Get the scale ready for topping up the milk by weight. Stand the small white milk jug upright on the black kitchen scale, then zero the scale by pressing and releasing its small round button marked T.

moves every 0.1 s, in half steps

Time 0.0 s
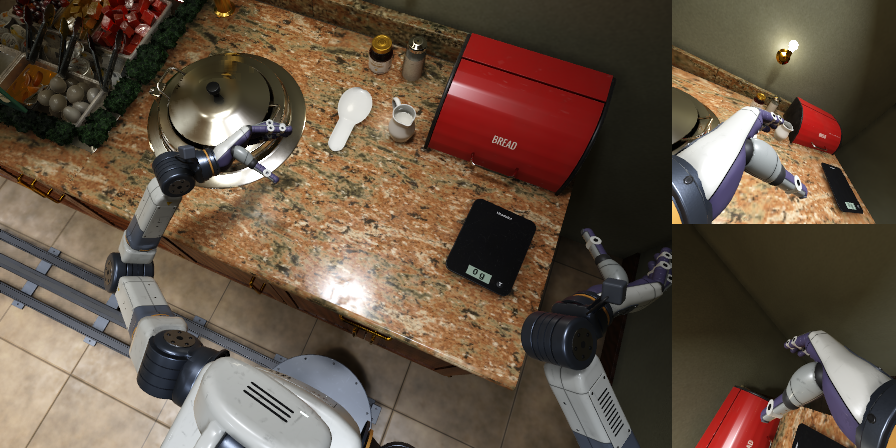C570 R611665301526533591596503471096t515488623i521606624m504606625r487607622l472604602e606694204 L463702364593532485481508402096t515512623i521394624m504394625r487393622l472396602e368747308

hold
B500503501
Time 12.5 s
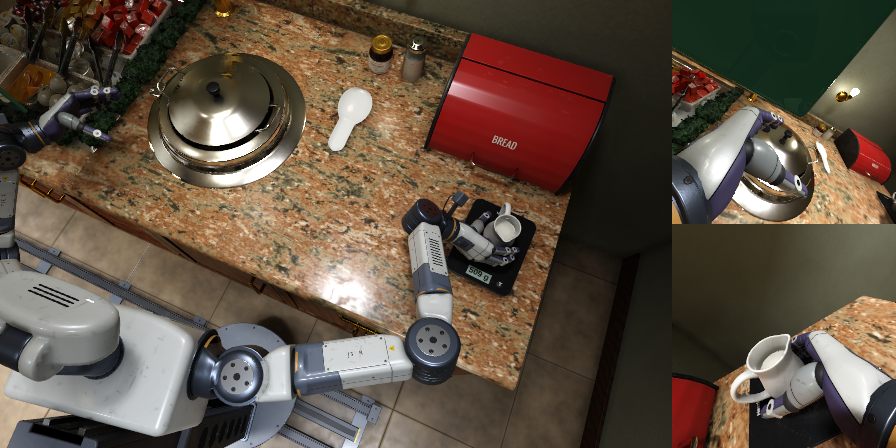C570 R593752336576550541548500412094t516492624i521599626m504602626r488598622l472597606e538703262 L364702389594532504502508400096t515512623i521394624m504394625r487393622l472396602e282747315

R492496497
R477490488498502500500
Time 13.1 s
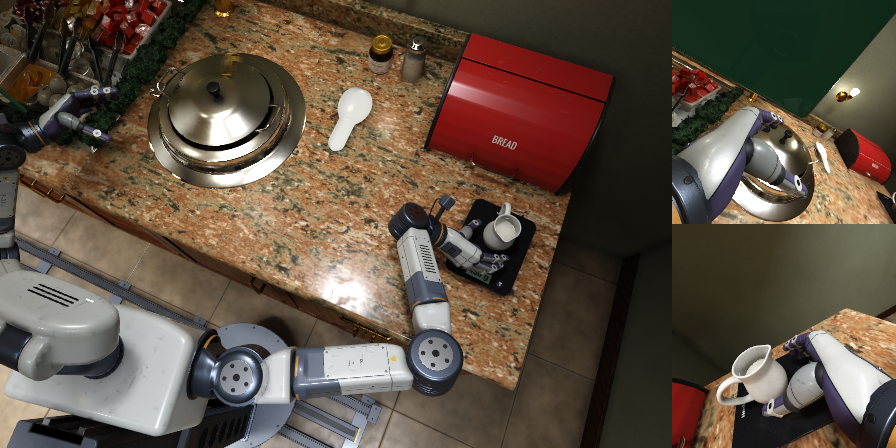C570 R584747328577552536545494411091t515494624i521600626m504600625r488600622l472599605e539703256 L364702389595532504502508400096t515512623i521394624m504394625r487393622l472396602e282747315

R507492411470512502500
R533500407466514503500
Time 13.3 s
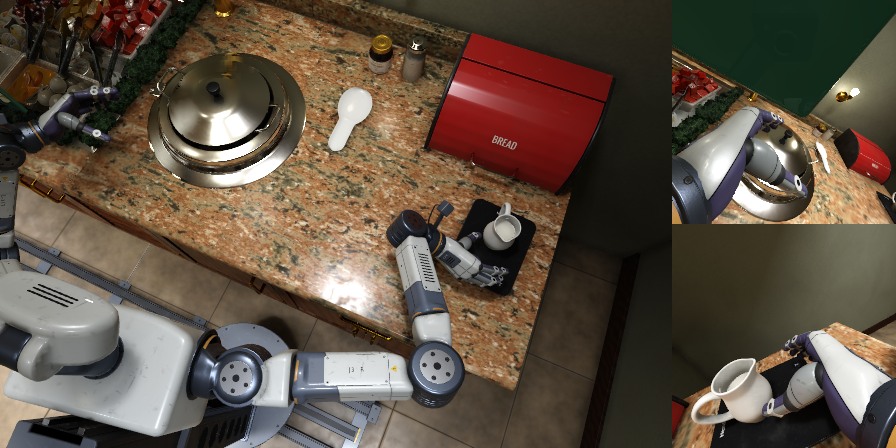C570 R584746319578556528542486410090t515494624i521600626m504600625r488600622l472599605e539703251 L364702389595532504502508400096t515512623i521394624m504394625r487393622l472396602e282747315

R545504410466514503500
R549508410466514503500
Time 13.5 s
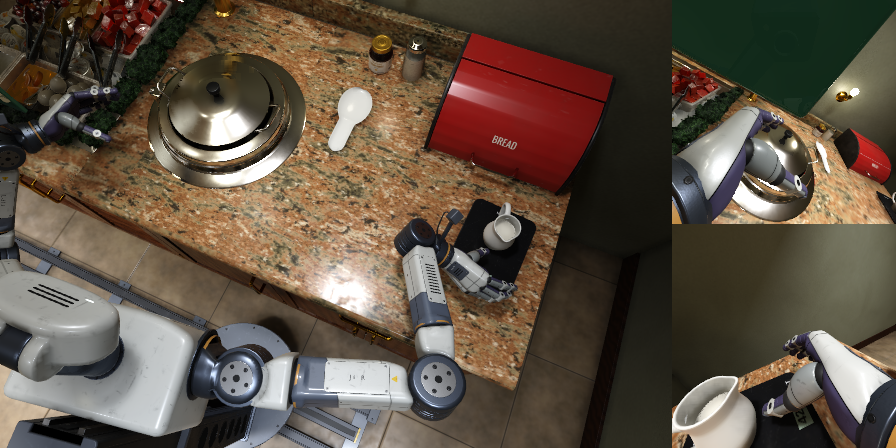C570 R588747309579559517538476411090t515494624i521600626m504600625r488600622l472599605e539704246 L364702389595532504502508400096t515512623i521394624m504394625r487393622l472396602e282747315

R544506422470512502500
R535506437476510500500
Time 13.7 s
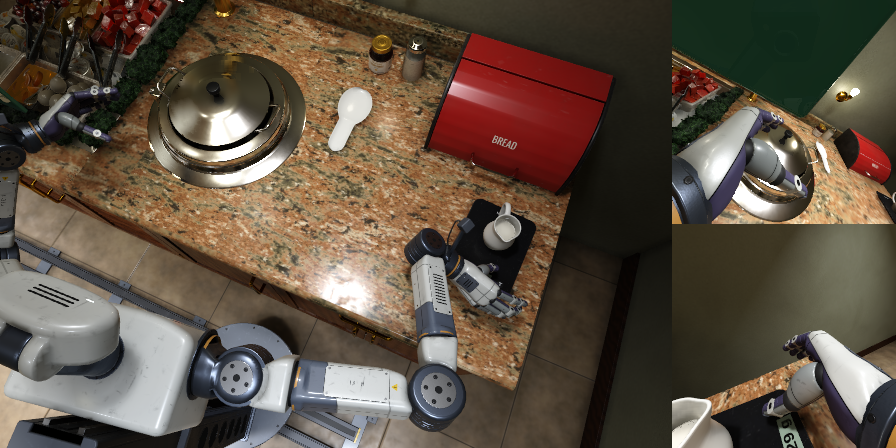C570 R593748301579561507534467412090t515494624i521600626m504600625r488600622l472599605e538705242 L364702389595532504502508400096t515512623i521394624m504394625r487393622l472396602e282747315

R521502460486506499500
R509502481
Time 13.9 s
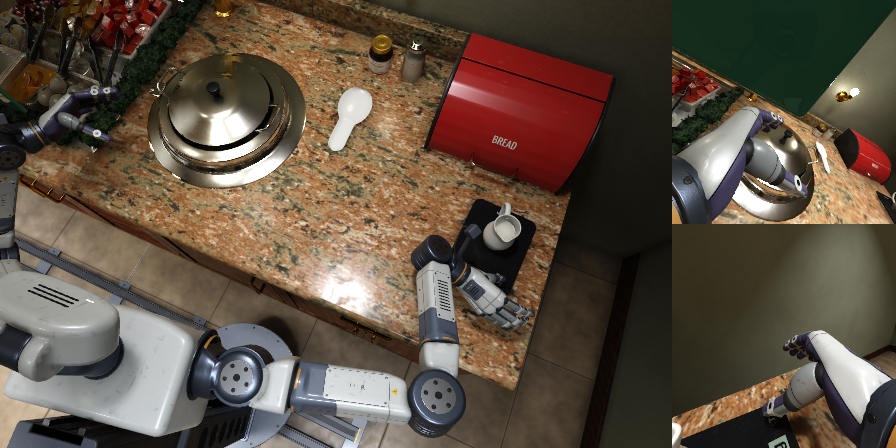C570 R595748296579561502532461414090t515494624i521600626m504600625r488600622l472599605e538705240 L364702389594532504502508400096t515512623i521394624m504394625r487393622l472396602e282747315

hold
hold
hold
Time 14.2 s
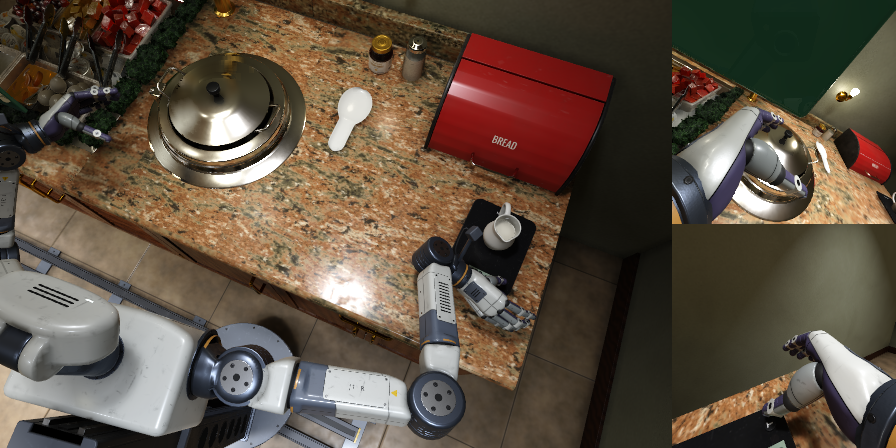C570 R596748295579561501532461414090t515494624i521600626m504600625r488600622l472599605e538705240 L364702389594532504502508400096t515512623i521394624m504394625r487393622l472396602e282747315

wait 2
R502500502
hold
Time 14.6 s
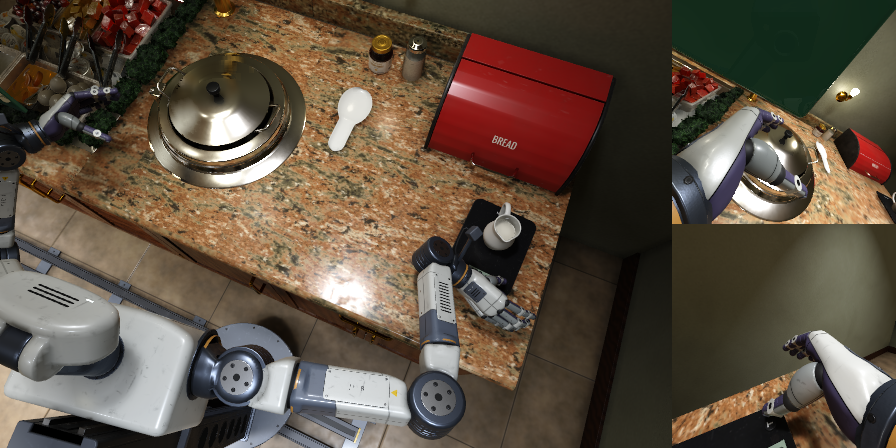C570 R596748295579561501532461414090t515494624i521600626m504600625r488600622l472599605e538705240 L364702389594532504502508400096t515512623i521394624m504394625r487393622l472396602e282747315

hold
hold
